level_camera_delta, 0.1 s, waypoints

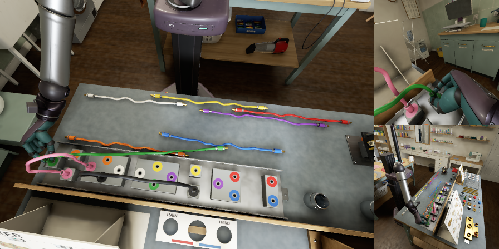R -471 576 136, 26 66 -71, -94 0 -35, 2, tips 16 34 124, 16 58 125, 7 45 63, -10 43 55, -22 42 50. Base. Camera 1506, 1 91 42, 100 -1 0

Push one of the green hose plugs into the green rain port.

R501509503501500500498t506533484i507467482m500500500r500500500l500500500 B500499500
